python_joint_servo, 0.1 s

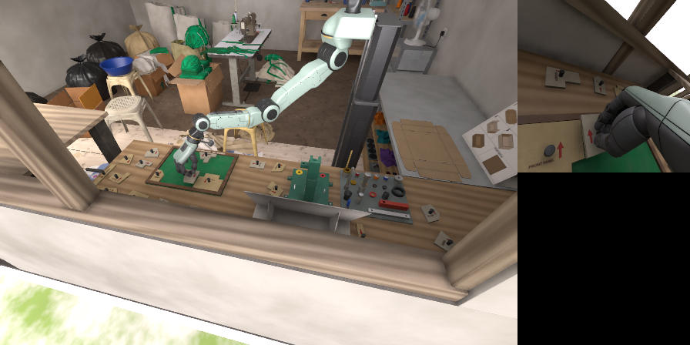R joints -39 55 47 8 -66 -13, 679 547 70, -1 -1 -100, 63 78 -1, 6, tips 20 41 148, 31 65 150, 8 66 149, -13 51 69. Torso joints 580. Base. Camera 124 1271 886, 19 -69 -70, -97 -24 -2
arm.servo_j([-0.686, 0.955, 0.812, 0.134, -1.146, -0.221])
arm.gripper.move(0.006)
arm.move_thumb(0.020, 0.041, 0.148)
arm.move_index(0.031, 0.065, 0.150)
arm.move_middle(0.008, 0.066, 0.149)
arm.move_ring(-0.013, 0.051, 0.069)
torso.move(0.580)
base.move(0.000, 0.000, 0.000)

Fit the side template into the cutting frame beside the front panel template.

arm.servo_j([-0.677, 0.980, 0.706, 0.140, -1.059, -0.239])
arm.gripper.move(0.000)
arm.move_thumb(0.020, 0.046, 0.147)
arm.move_index(0.030, 0.061, 0.149)
arm.move_middle(0.008, 0.064, 0.148)
